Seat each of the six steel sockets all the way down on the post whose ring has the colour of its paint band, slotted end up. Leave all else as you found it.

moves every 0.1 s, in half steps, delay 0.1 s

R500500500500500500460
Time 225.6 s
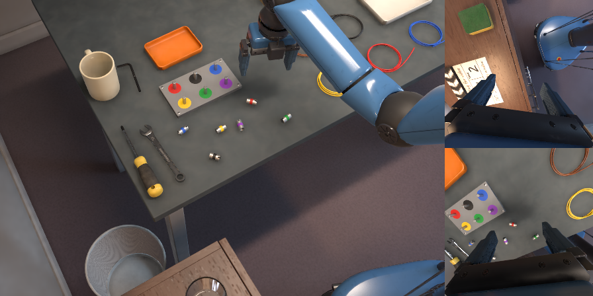C562 R527722422496600503598503520094e582679362 L565714241495600504599504509094e643682243

R498500496500498504460 L500498500
R494504492500496508460 L500496500500500502500
R489508482492492508460 L500494500500500504500
R481514469482486505460 L502492500500500506500
R473520461474486499467 L500490500500500506500
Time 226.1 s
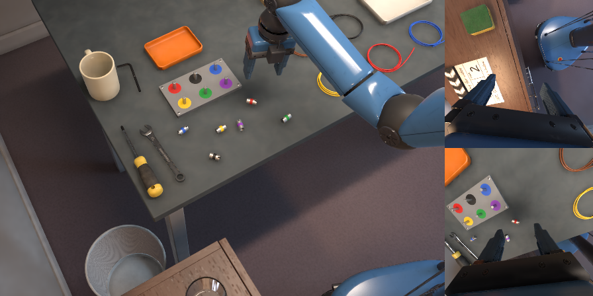C562 R525723419492600498596509525056e582679361 L564713241493600504599507510094e643682243

R468524455470488489500 L500488500500500508500
R466524451469490483500 L498486500500500510500
R468524451469494481500 L498486500500500510500
R472520457471496479500 L500486500500500508500
R477516463473496481500 L502486500500500508500
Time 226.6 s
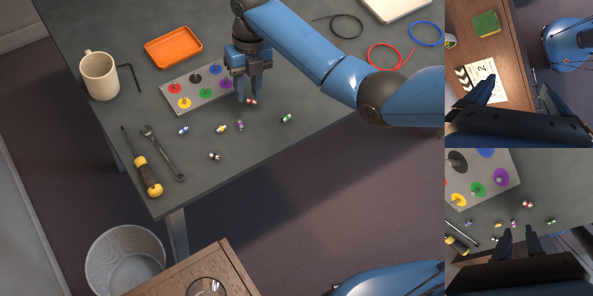C562 R517730406506595470595504531030e572671368 L564710241485599504598515509094e646683243

R483510473478496487500 L500488500500500508500
R493506484488498492500 L500488500500500508500
R496502494 L500490500500500506500
R500500498498500500500 L502494498500500504500
hold
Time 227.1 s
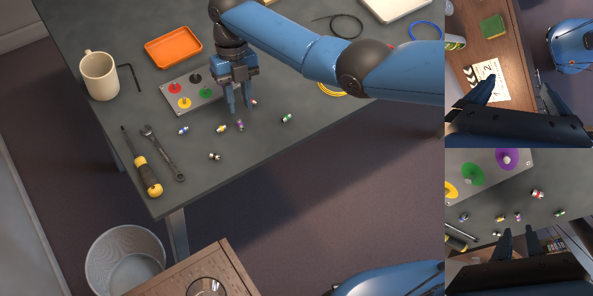C562 R513733401515589458594500533030e561660374 L564707241478598504597521509094e648684243

hold
hold
R500502500
R500510500e500512500 L500510502e500512500
R500524500e500528500 L500526500e500526500
R500534500e500538498 L500536500e500536500
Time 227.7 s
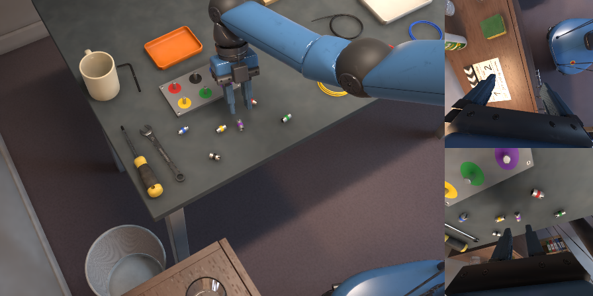C562 R513734401515589457594500533030e561660374 L564707241478597504597522509094e649686243

R500532500e500534500 L500530500e498534500
R500518500e500522500 L500518500e498520500
hold
hold
R502500500
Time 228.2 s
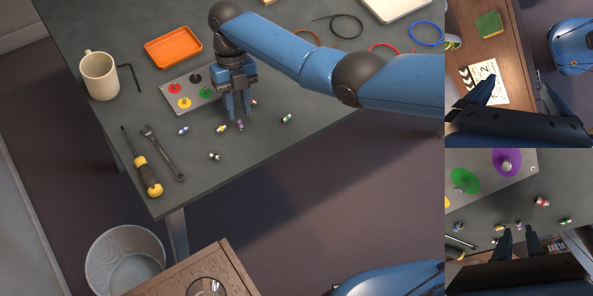C562 R513740401515589457594500533030e561667374 L564714241478597504597522509094e649692243

hold
L500500500
R500502498
R500506496
R502512494
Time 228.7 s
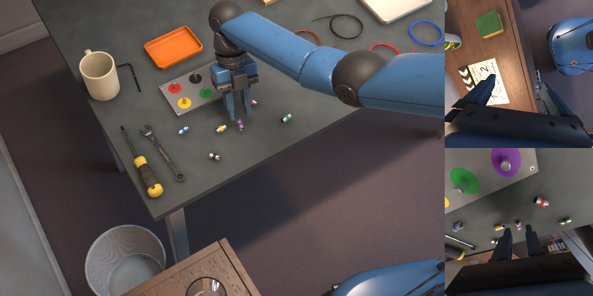C562 R513740401515589457594500533030e561667374 L564714241478597504597522509094e649692243

R504516492
R506520490
R504522488
R502518490
R502512494502498500500
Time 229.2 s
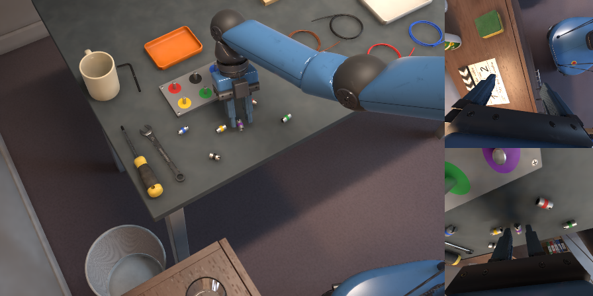C562 R514744399515589457594500533030e562668373 L564714241478597504597522509094e649692243

R502506498
R500502500500500500500
R500500500
hold
R502500500500500500471
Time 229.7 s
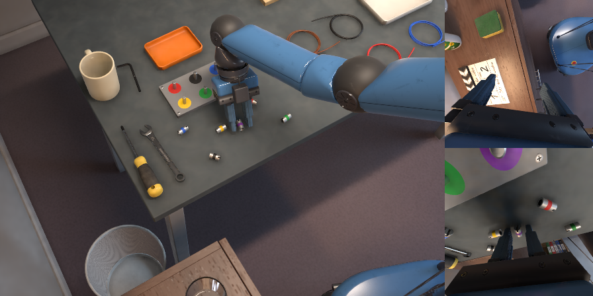C562 R515747398515589457594500534030e562668373 L564714241478597504597522509094e649692243

R500498500
hold
hold
hold
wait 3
R502496500
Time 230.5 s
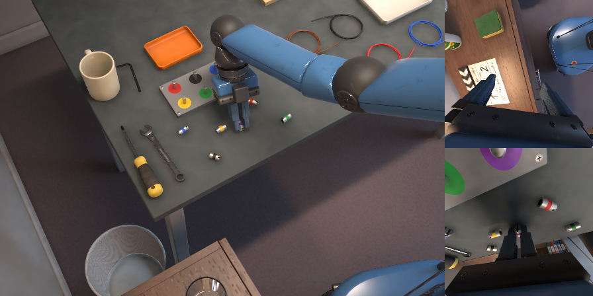C562 R515747398515589458594500534013e562669373 L564714241478597504597522509094e649692243

R500490500
R500484502506502500500
R500480504512502500500
R498482508520504503500
R495486514528506505500
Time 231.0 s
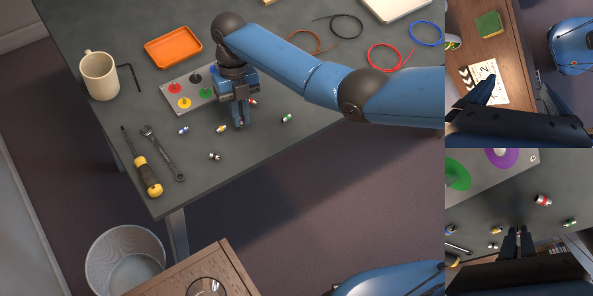C562 R514743399514592463595498533013e564673370 L564714241478597504597522509094e649692243

R495490518534508505500
R493492522536508505500
R493492524538508505500
R493492528538508507500
R493492528536510507500
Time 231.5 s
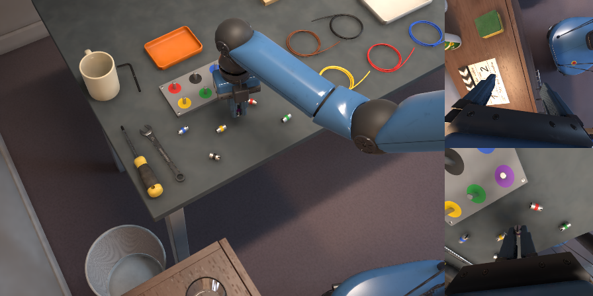C562 R513741404508599491597494525013e571682360 L564714241478597504597522509094e649692243

R493492528536510507500
R491492528538510507500
R491490528538510507500
R491490528536510507500
R491490530536510507500
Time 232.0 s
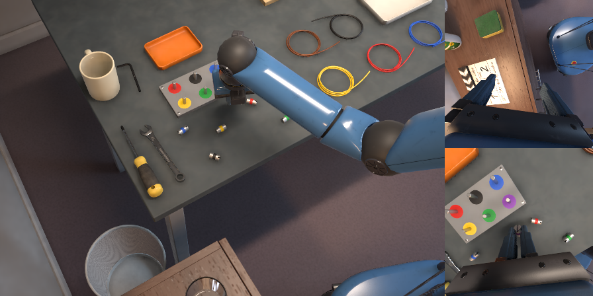C562 R510738412502597525599495514013e576687352 L564714241478597504597522509094e649692243

R491490530538510505500
R491492528538510505500
R493492528538508505500
R493490528538508505500
R491490526538508503500
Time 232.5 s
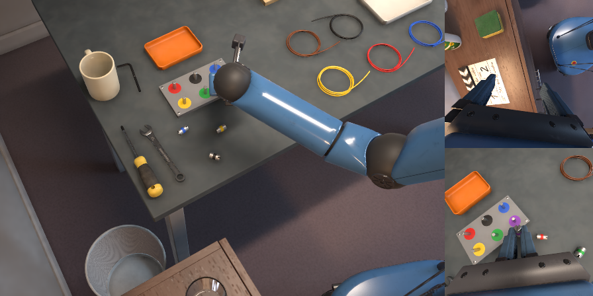C562 R508736421501580560600498502013e577689347 L564714241478597504597522509094e649692243

R493490524538506501500
R493490522538504501500
R495492520538502501500
R495498516532500501500
R498502512526500499500
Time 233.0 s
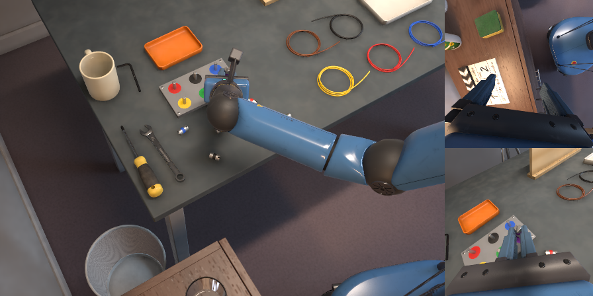C562 R506733427502554584600500497013e576690344 L564714241478597504597522509094e649692243

R500506506516498499500
R500508502508498500500
R500506500
R500502500
hold
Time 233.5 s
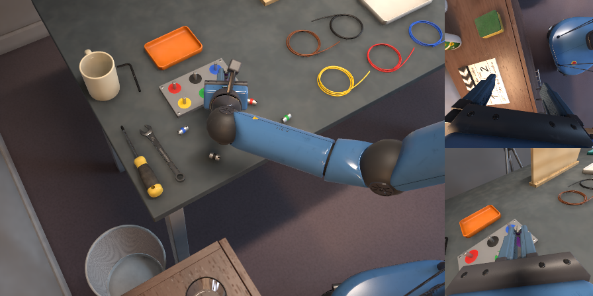C562 R506735428502545589600500498013e575689344 L564714241478597504597522509094e649692243

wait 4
R500502500
R500506502
R500508502
R500508500
R500508500
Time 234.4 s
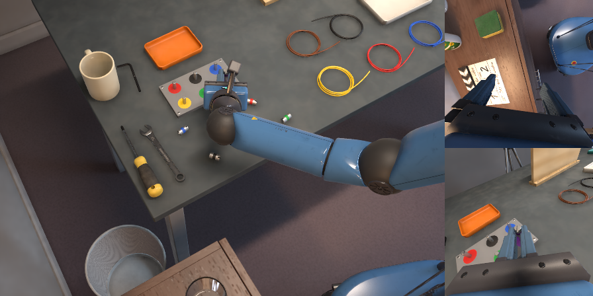C562 R506737428502545589600500498013e575689344 L564714241478597504597522509094e649692243

R500508500
R502510500
R502514500
R500514500
R500512500
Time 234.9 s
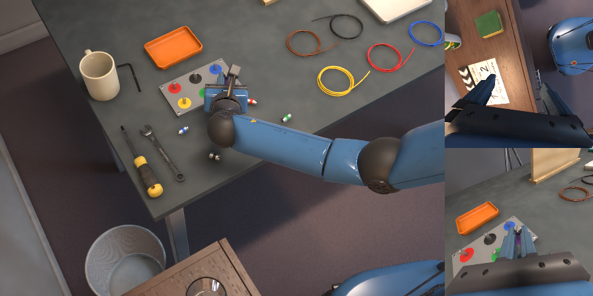C562 R506739428502545589600500498013e574689345 L564714241478597504597522509094e649692243

R500510500
R500508500
R500506500
R500506500
R500508500
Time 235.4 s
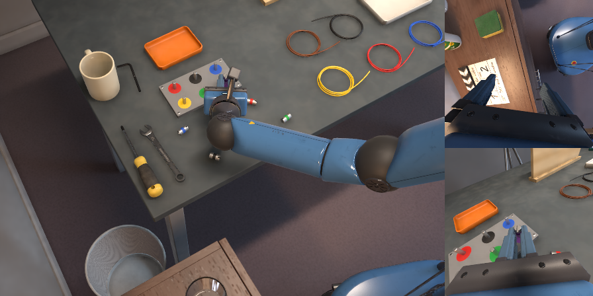C562 R506741428502545589600500498013e573688345 L564714240478597504597522509094e649692243

hold
hold
R500504500498500500516
R500500500
hold
hold
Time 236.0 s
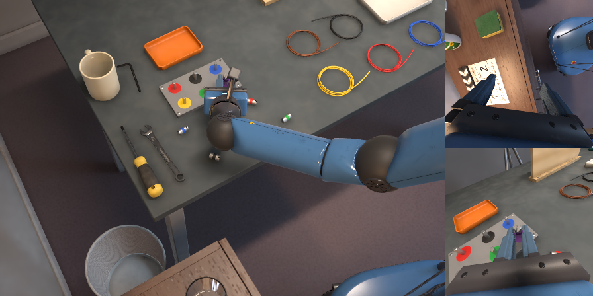C562 R506741428502545589600500498017e573688345 L564714241478597504597522509094e649692243

hold
hold
hold
hold
R500494496
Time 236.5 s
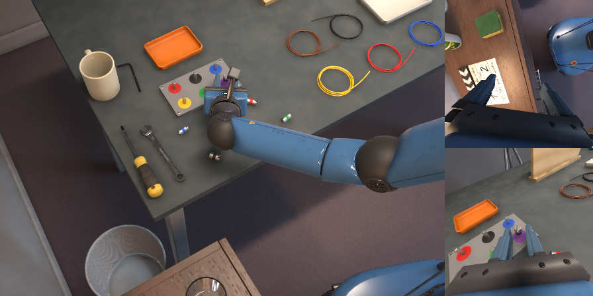C562 R506741428502545589600500498029e573688345 L564714241478597504597522509094e649692243

R500488492
R500480488498502502500
R499474486494504506500
R495476482487506514500
R493478480481508519500
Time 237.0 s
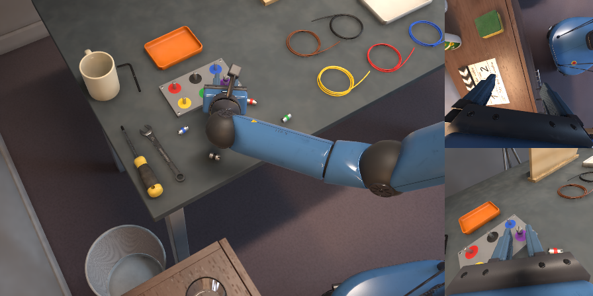C562 R505737426502547588600502497029e575689343 L564714241478597504597522509094e649692243

R491486482477510523500
R489494484475510525500
R487498483475510525500
R485500481473510523500
R483500481471508523500
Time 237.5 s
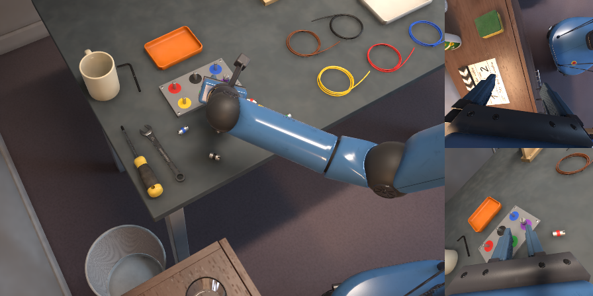C562 R502734420496566575596523484029e577690343 L564714241478597504597522509094e649692243

R483500479471506523500
R483502479471506523500
R483502477469506521500
R483500477467506519500
R483500477467506517500
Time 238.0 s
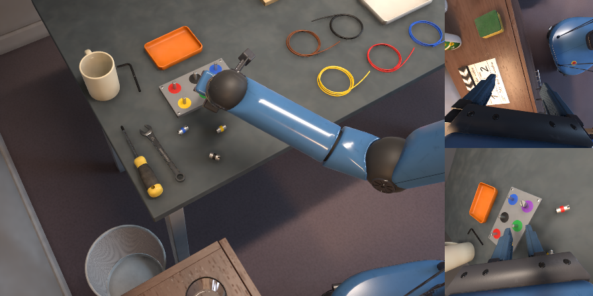C562 R497735415486581556589536471029e577690345 L564714241478597504597522509094e649692243

R481500477467506517500
R481500477465506515500
R481502477465506515500
R481502477465506513500
R483500477464506511500
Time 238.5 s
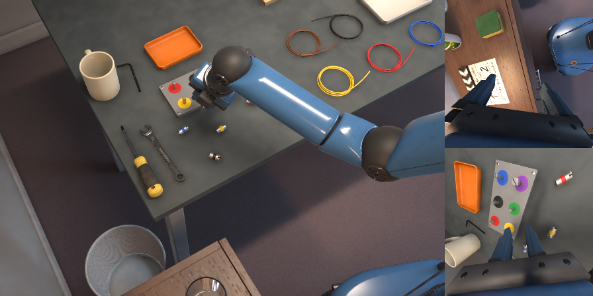C562 R492735408475592530581537454029e575688350 L564714241478597504597522509094e649692243

R483500477464506509500
R483502479464506509500
R485502479464506509500
R485502479464508507500
R485504479464508505500
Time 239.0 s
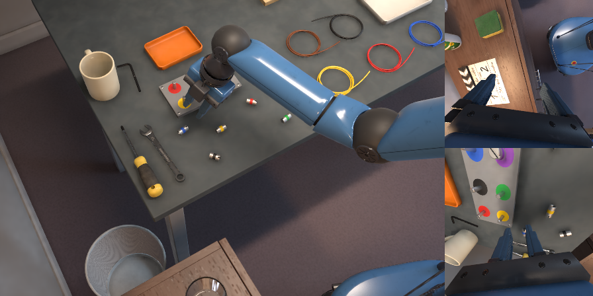C562 R487736402467594496574524437029e572684357 L564714241478597504597522509094e649692243

R487506483464508505500
R489506484464508505500
R490508488468510505500
R492510490474508503500
R496510494482506501500
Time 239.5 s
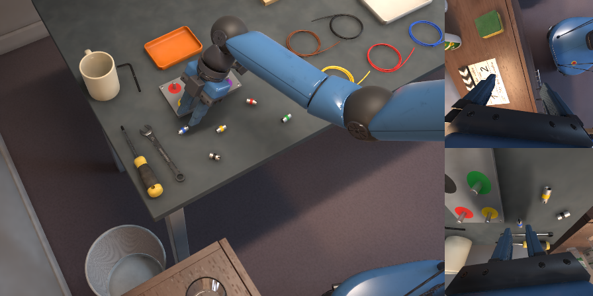C562 R483738398461587469568504427029e568678364 L564714241478597504597522509094e649692243

R498510498490502502500
R500508498
R500504498500500500500
hold
hold
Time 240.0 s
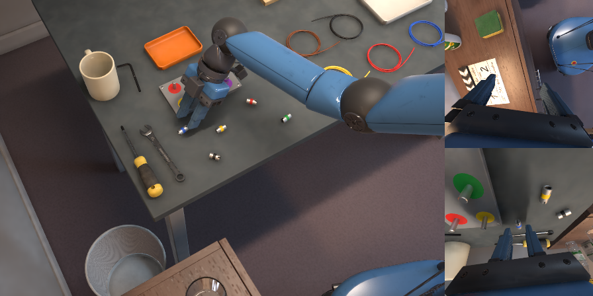C562 R483740397460585464567500425029e566676367 L564714241478597504597522509094e649692243

hold
R500504498
R498508498
R494512494
R490516492
R490520492
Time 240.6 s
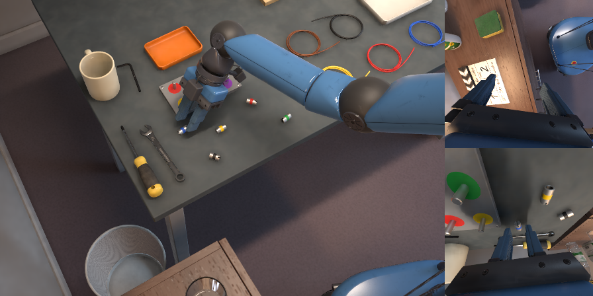C562 R482742396460585464567500425029e565675367 L564714241478597504597522509094e649692243

R490518494
R494514494
R496508496
R498504498
hold
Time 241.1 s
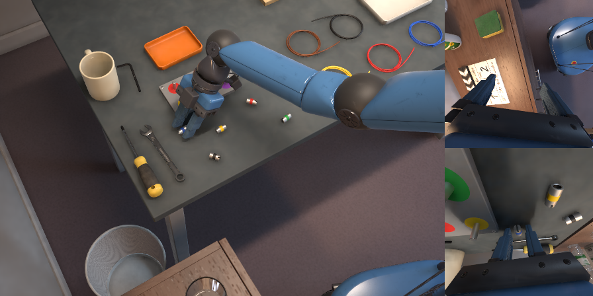C562 R480746394460585464567500425029e563673367 L564714241478597504597522509094e649692243

hold
hold
R500500500500502500471
hold
hold
hold
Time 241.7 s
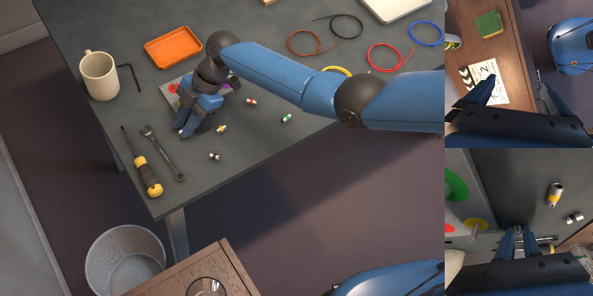C562 R480746394460585465566500425015e563673367 L564714241478597504597522509094e649692243

hold
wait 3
R500492500
R502482500
R502474500498504500500
R502468502496508498500
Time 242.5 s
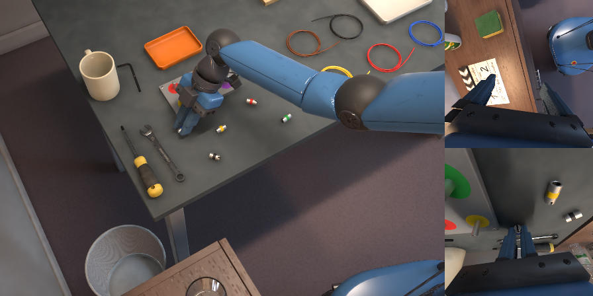C562 R480745394460585465566500425013e564674367 L564714241478597504597522509094e649692243

R502466504490518498500
R504472508484526497500
R506480510480530497500
R504482512480532497500
R504488512480532497500
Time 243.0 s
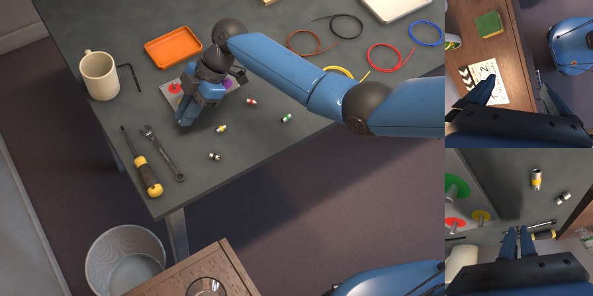C562 R481738396456582464553492416013e567677366 L564714241478597504597522509094e649692243

R506494512478530497500
R507496514478530497500
R507496514478530497500
R507496516478530497500
R505496516478530499500
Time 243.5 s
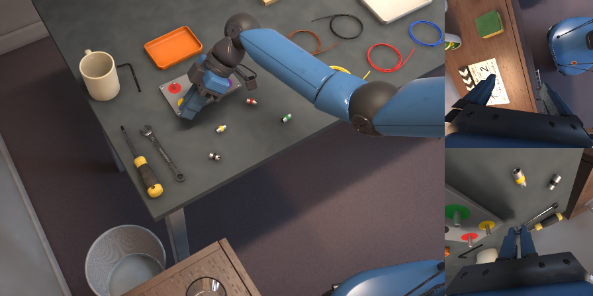C562 R482735399447576462523470407013e571678367 L564714241478597504597522509094e649692243

R507496514476530499500
R507496516476528497500
R507496518476528497500
R507494518476528497500
R509496516474528497500
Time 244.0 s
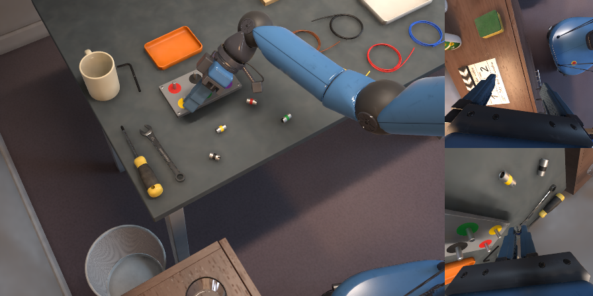C562 R484734404437568462497450414013e574679369 L564714241478597504597522509094e649692243

R509496516474528497500
R509496518474526497500
R507494520472526497500
R507494520472526497500
R509496518474526497500
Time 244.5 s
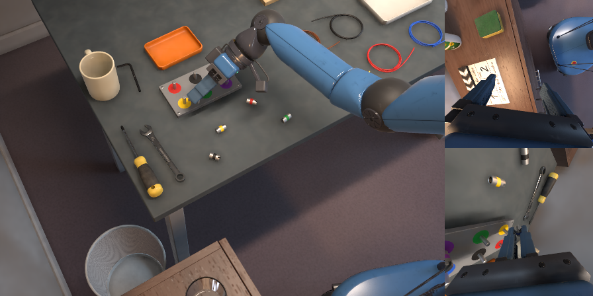C562 R486733408431562463476432430013e577680370 L564714241478597504597522509094e649692243

R509496518472526497500
R509494520472524497500
R507494520472524497500
R507496520472524495500
R509496520472524495500
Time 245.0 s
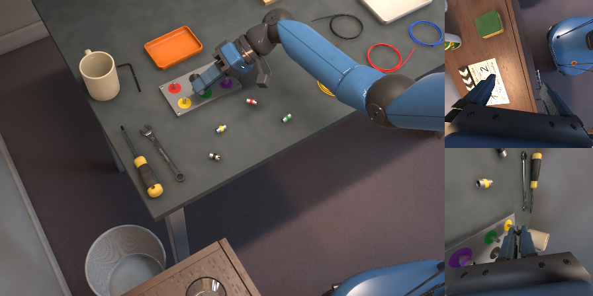C562 R488732414424554465460418459013e579680372 L564714241478597504597522509094e649692243

R509494518472524495500
R509496518470524495500
R509494520470524495500
R509494520472524495500
R509496518472522495500
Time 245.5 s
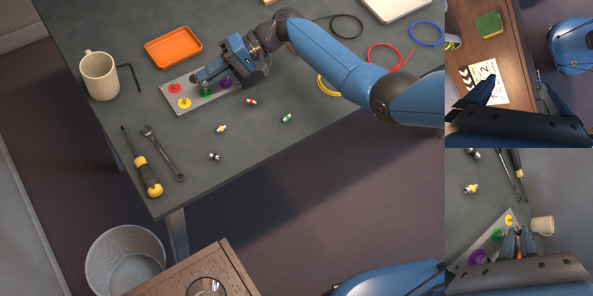C562 R491731420418549470450414497013e582680374 L564714241478597504597522509094e649692243

R509496518470522495500
R507494520470522495500
R509496520470522493500
R509496518470522493500
R507496518470524493500
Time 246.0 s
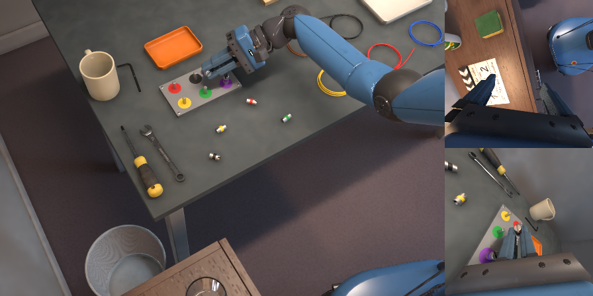C562 R493730425415546474448421531013e583680375 L564714241478597504597522509094e649692243

R507496518470524493500
R509496516472522493500
R509496516472522493500
R507496518470522493500
R507496516470522493500
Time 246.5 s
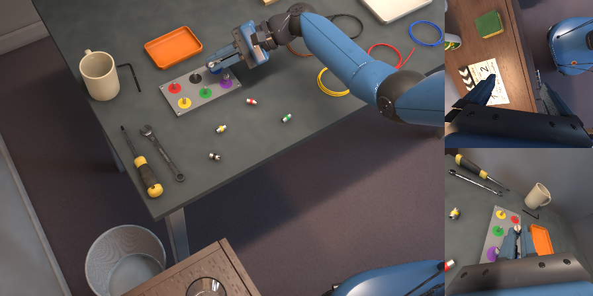C562 R496729430413545481453437562013e585680375 L564714241478597504597522509094e649692243

R507496516470522491500
R507496516470522491500
R507498514472522493500
R507502514472522493500
R505506514470524491500
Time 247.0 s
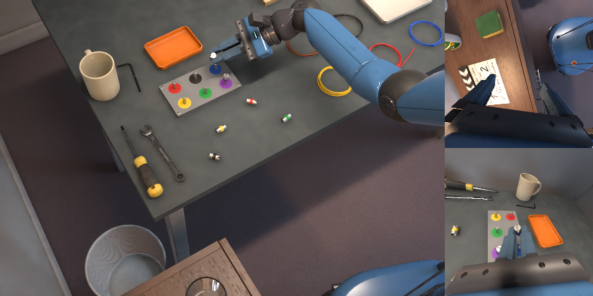C562 R497728435413547486465462586013e586681375 L564714241478597504597522509094e649692243

R505508514470524491500
R506510510472522491500
R506512510472522491500
R504516508476520493500
R504518506480516493500
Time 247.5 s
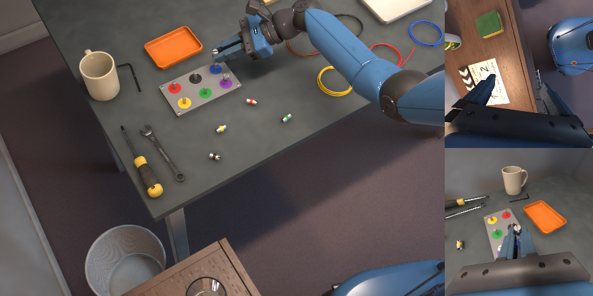C562 R499731438415551491484490598013e586681375 L564714241478597504597522509094e649692243

R502518504488508496500
R500514502496504498500
R500510500
R500504498500500500500
R500500500
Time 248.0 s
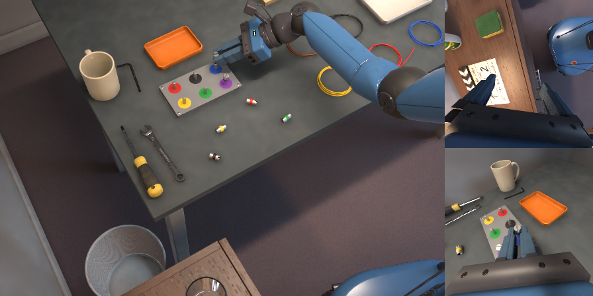C562 R499735439416553493492500600013e585680376 L564714241478597504597522509094e649692243

hold
R502500500
hold
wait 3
R500504498
R500508498
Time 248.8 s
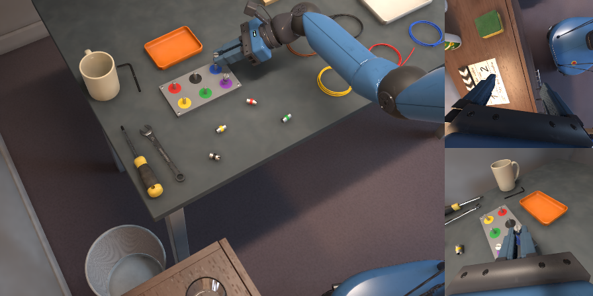C562 R499735439416553493492500600013e585679377 L564714241478597504597522509094e649692243

R500508500
R500508502
R500508500
R500510500
R500510500
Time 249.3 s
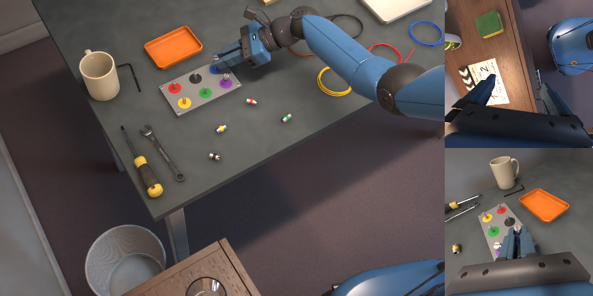C562 R499738439416553493492500600013e585679378 L564714241478597504597522509094e649692243

R502510500
R502510500
R500510500
R500510500
R500508500
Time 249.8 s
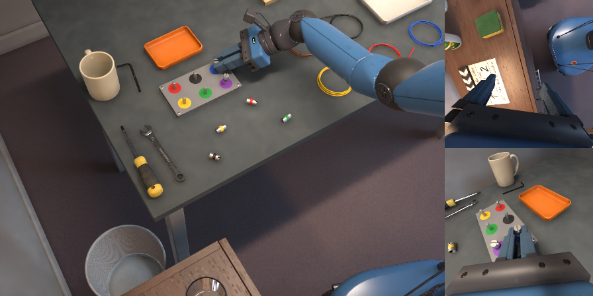C562 R499741439416553493492500600013e584677379 L564714241478597504597522509094e649692243

R502506500
hold
R500508500
hold
hold
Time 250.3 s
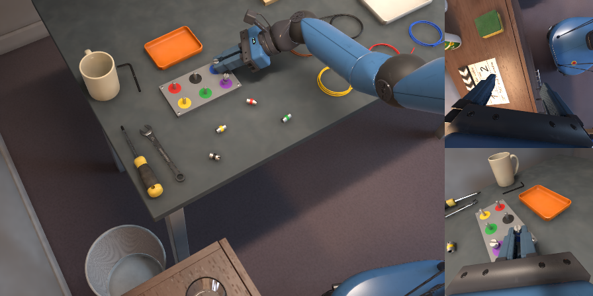C562 R499742439415552493491500600013e583676380 L564714240478597504597522509094e649692243

R500504498500500498516
R500500500
hold
hold
hold
